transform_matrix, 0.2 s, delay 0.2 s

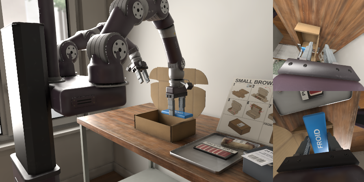R 468 -117 132, 0 -1 -100, -100 0 0, 58. L 580 244 240, -4 -53 -85, 100 -1 -4, 38. Base. Camera -330 -828 411, 61 78 -16, 78 -62 -3
right matrix: 0.000 -1.000 0.001 0.468 -1.000 0.000 -0.010 -0.117 0.010 -0.001 -1.000 0.132; gripper: 0.058
left matrix: -0.014 0.999 -0.036 0.580 0.846 -0.007 -0.533 0.244 -0.533 -0.038 -0.846 0.240; gripper: 0.038
base: 0.000 0.000 0.000

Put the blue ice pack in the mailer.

right matrix: 0.001 -1.000 0.002 0.484 -1.000 -0.001 -0.001 -0.017 0.001 -0.002 -1.000 0.127; gripper: 0.055
left matrix: -0.014 0.999 -0.037 0.580 0.846 -0.007 -0.533 0.244 -0.533 -0.039 -0.845 0.240
